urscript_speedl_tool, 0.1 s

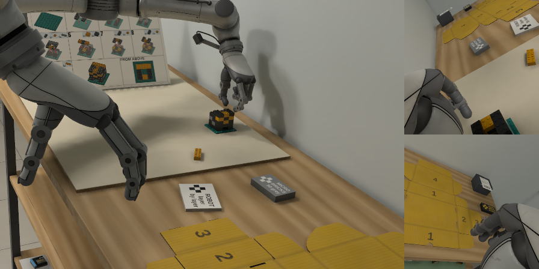R -116 318 599, 0 100 0, 100 0 -2, 104, tips 9 -10 133, 25 112 135, 7 113 135, -11 113 131. L 118 529 1444, -8 99 -7, -52 2 85, 21, tips 15 -24 122, 18 -76 123, 7 -47 78, -11 -44 69. Base. Camera 598, 3 39 92, 100 -8 0

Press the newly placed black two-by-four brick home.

speedl(in_tool([0.000, 0.000, 0.000, 0.00, 0.00, 0.00]), a=5) # right
rq_move(0) # right
set_thumb([0.000, 0.000, 0.000]) # right
set_index([0.000, 0.000, 0.000]) # right
set_middle([0.000, 0.000, 0.000]) # right
set_ring([0.000, 0.000, 0.000]) # right
speedl(in_tool([0.006, -0.010, -0.068, 0.00, 0.00, 0.00]), a=5) # left
rq_move(204) # left
set_thumb([0.000, 0.000, 0.000]) # left
set_index([0.000, 0.000, 0.000]) # left
set_middle([0.000, 0.000, 0.000]) # left
set_ring([0.000, 0.009, 0.009]) # left
set_base([0.000, 0.000, 0.00])
